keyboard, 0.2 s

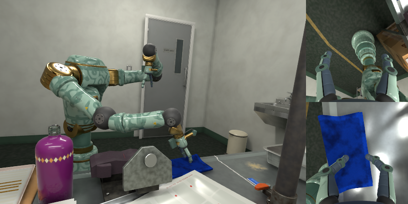R 144 300 615, 41 90 14, 33 0 -95, 28, tips 0 -20 96, 0 20 97. L -24 63 895, 0 100 0, -44 0 -90, 83, tips 0 50 96, 0 -49 97. Camera 357, 1 16 99, 100 -6 0

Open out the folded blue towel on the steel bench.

-
